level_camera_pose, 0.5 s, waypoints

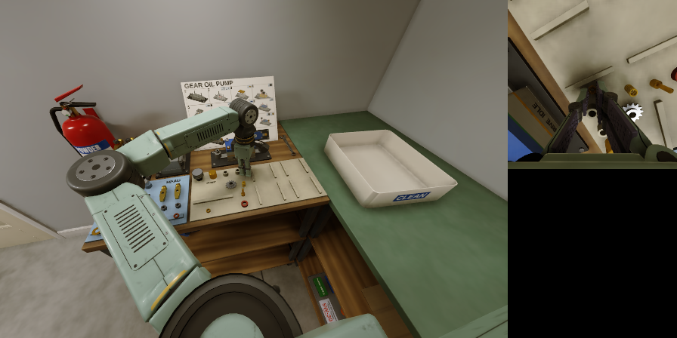R -31 481 481, 0 100 0, -23 0 -97, 12. Camera 512, 0 70 71, 100 0 0
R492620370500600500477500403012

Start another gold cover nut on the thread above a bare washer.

R490606375500600500529500404007
